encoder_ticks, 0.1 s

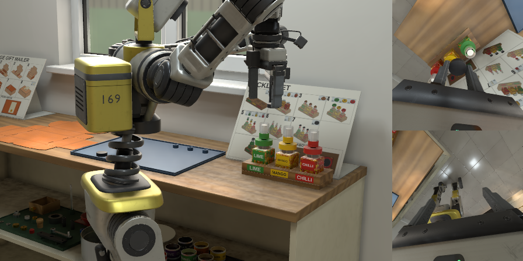R joints -18 130 47 131 -47 81 -119, 279 -197 1180, 0 0 -100, 0 -100 0, 110. L joints 89 32 -75 82 -93 104 29, 507 164 1090, -1 0 -100, 35 94 0, 38. Torso joints 477. Base. Camera -405 -1454 1427, 37 90 -23, 93 -37 1
1845,3532,2586,3540,1517,2965,691,110,3057,2413,1194,2986,992,3235,2383,38,477,0,0,2048

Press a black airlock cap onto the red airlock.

1845,3531,2586,3540,1517,2965,691,110,3100,2271,1185,2794,975,3239,2334,26,477,0,0,2048
